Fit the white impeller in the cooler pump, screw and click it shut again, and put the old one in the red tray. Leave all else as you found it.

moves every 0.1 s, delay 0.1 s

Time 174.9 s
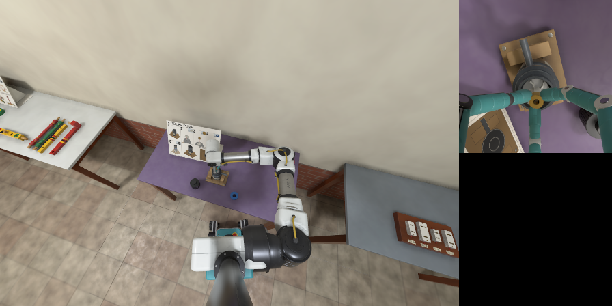C561 R477765359500600500404500472011t500489699i511506699m489505699e565681334

R499499499500578500500e500515496
R499498499500578500500
R499498499500578500500
R498498499500578500500
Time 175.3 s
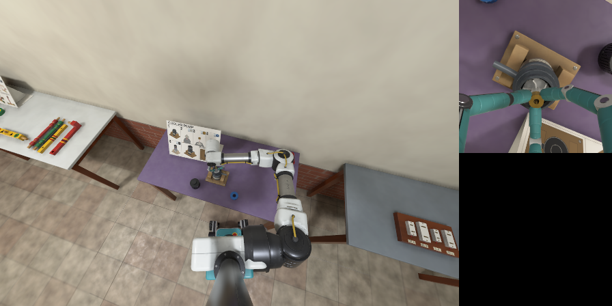C561 R477765359500600500414500550011t500488699i511506699m490506699e565686333

R499499499500578500500
R498499499500578500500e498518493
R498499499500578500500
R498499499500578500500
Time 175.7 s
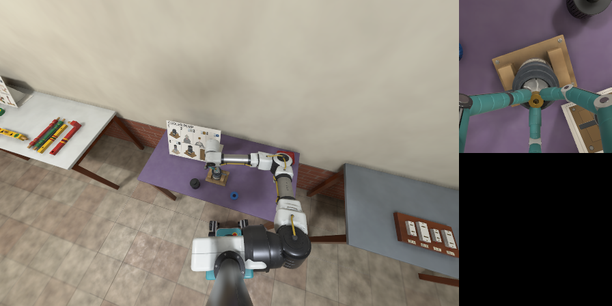C561 R477765359500600500477500597011t500488699i511506699m490505699e565692331

R499498499500578500500
R499498500500578500500e497521491
R499499500500578500500
R499499500500578500500
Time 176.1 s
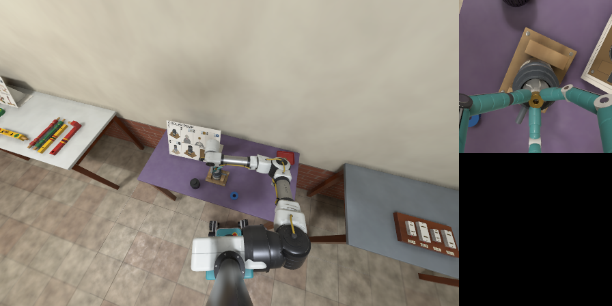C561 R477765358500600499555501583011t500488699i511506699m489505699e564699328

R499499500500578499500e494522489
R499498500500574499500
R499498500500556499500
hold
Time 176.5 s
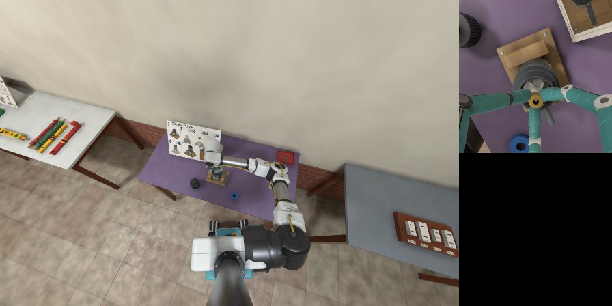C561 R477765359500600499598500522012t500488699i511506699m489505699e561705325

hold
hold
hold
hold
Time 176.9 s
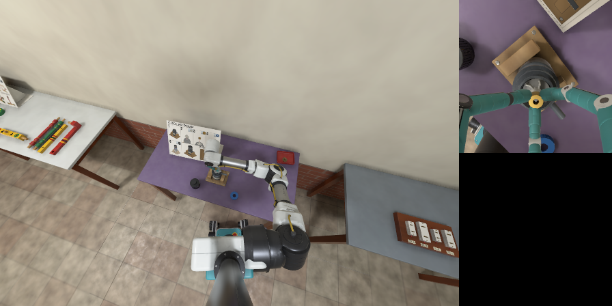C561 R477765359500600499600500508011t500488699i511506699m489505699e561707324

R500498500501499500500t500512496i483492493m515492494
R500498500501494500500t500504499i494497498m505497498
R500499500501475500500t500499500i501500500m499500500
R500499500500453500500t500499500i501500500m499501500e507483509
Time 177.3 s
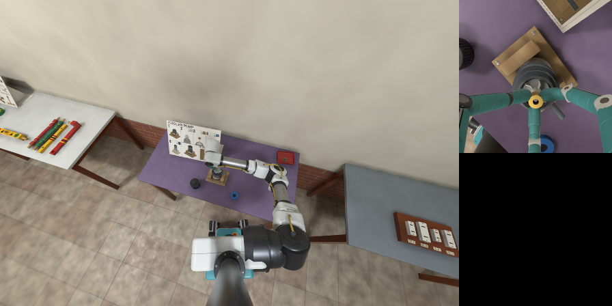C561 R477765359500600500599500514014t500487699i511507699m487505699e561706324

R499499499500436500500t500499500i502501500m499501500
R499499499500427500500t500498500i502501500m500502500
R499499498500424500500t500495500i504502500m497503500e507475512
R500499498500423500500t500495500i504502500
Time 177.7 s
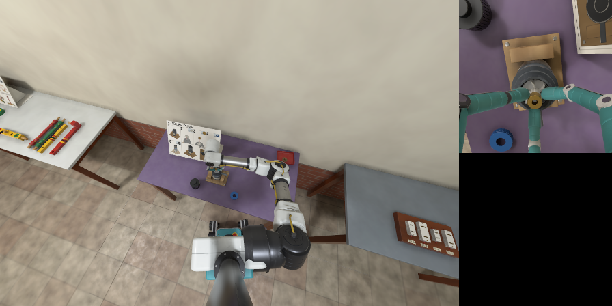C561 R477765359500600500567500574020t500484699i514508699m486507699e563700328

R499499498500422500500i503502500m497502500
R499499499500422500500
R499499499500422500500e504477509
R499499499500422500500
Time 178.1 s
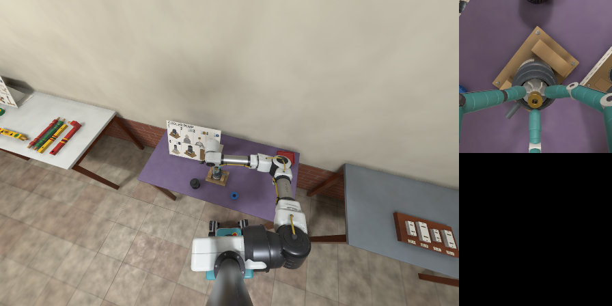C561 R477765359500600500492500600027t500480699i517510699m483509699e565693331

R499499499500423500500
R499499499500423500500
R499499499500422500500
R499498499500422500500e501481506
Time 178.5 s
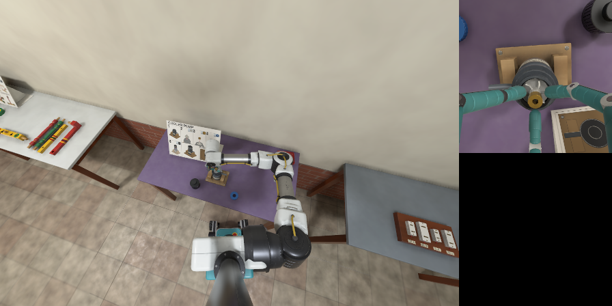C561 R477765359500600500422500563027t500480699i517510699m483509699e565687333

R499499498500422500500
R499499499500422500500
R499499499500422500500
R499499499500422500500e499482505
